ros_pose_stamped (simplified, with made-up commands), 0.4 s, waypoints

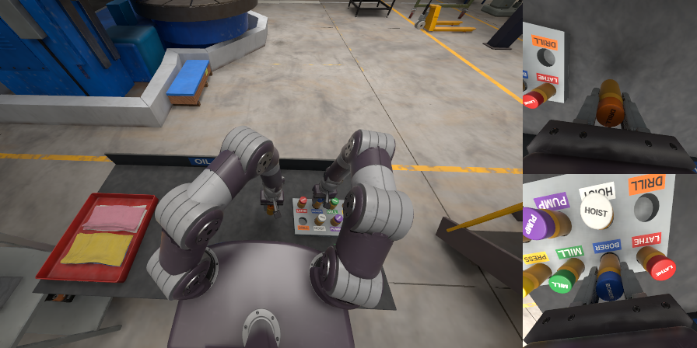R 414 -267 84, 0 0 -100, -3 100 0, 38. L 347 -26 133, 0 0 -100, -3 100 0, 38. Base. Camera 15 2 879, 57 3 -82, 5 -100 0
right_pose: {position: {x: 0.4140, y: -0.2668, z: 0.0840}, orientation: {x: -0.015, y: 1.000, z: -0.001, w: 0.000}}
right_gripper: {position: 0.0380}
left_pose: {position: {x: 0.3467, y: -0.0260, z: 0.1335}, orientation: {x: -0.017, y: 1.000, z: 0.000, w: 0.001}}
left_gripper: {position: 0.0380}
base: {forward: 0.0000, left: 0.0000, turn_left: 0.000}

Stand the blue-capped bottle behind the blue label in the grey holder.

right_pose: {position: {x: 0.4137, y: -0.2665, z: 0.0753}, orientation: {x: -0.015, y: 1.000, z: -0.001, w: 0.000}}
right_gripper: {position: 0.0336}
left_pose: {position: {x: 0.3468, y: -0.0263, z: 0.1337}, orientation: {x: -0.017, y: 1.000, z: -0.001, w: -0.003}}
left_gripper: {position: 0.0339}
base: {forward: 0.0000, left: -0.0007, turn_left: 0.000}
